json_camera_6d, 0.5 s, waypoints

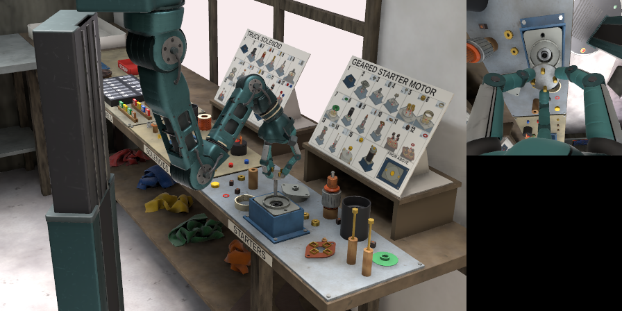R 116 39 1867, 0 91 41, -99 -5 11, 37, tips 0 -25 151, 24 14 152, -25 14 152. Base. Camera 951, 0 -92 -40
{"arm": {"position": [0.116, 0.039, 1.867], "rotation": [-0.122, 0.405, -0.906, -0.993, -0.047, 0.112], "gripper": 0.037, "thumb": [0.000, -0.025, 0.151], "index": [0.024, 0.014, 0.152], "middle": [-0.025, 0.014, 0.152]}, "base": [0.000, 0.000, 0.000]}

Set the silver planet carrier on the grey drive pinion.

{"arm": {"position": [0.118, 0.050, 1.859], "rotation": [-0.122, 0.395, -0.910, -0.992, -0.037, 0.117], "gripper": 0.022, "thumb": [0.000, 0.000, 0.138], "index": [-0.008, -0.005, 0.131], "middle": [0.008, -0.005, 0.131]}, "base": [0.000, 0.000, 0.000]}
